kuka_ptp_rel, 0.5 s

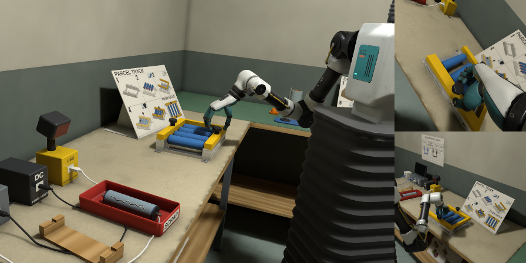R joints -2 26 123 18 -82 17, 422 -320 95, 0 0 -100, 100 -6 0, 47, tips 12 16 124, 22 79 125, 4 78 125, -13 77 121, -27 79 109. Torso joints 421. Base. Camera 829 902 479, -24 -92 -30, -97 22 10

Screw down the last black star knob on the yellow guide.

PTP_REL {A1 -0.44, A2 7.55, A3 1.43, A4 11.12, A5 2.50, A6 -4.47}
GRIP(82.8)
SET_thumb({thumb_x 1.0, thumb_y -17.6, thumb_z -0.3})
SET_index({index_x -0.9, index_y 17.9, index_z 0.0})
SET_middle({middle_x 0.0, middle_y 18.8, middle_z 0.0})
SET_ring({ring_x 0.0, ring_y 18.7, ring_z 0.2})
SET_little({little_x 0.0, little_y 18.1, little_z -3.0})
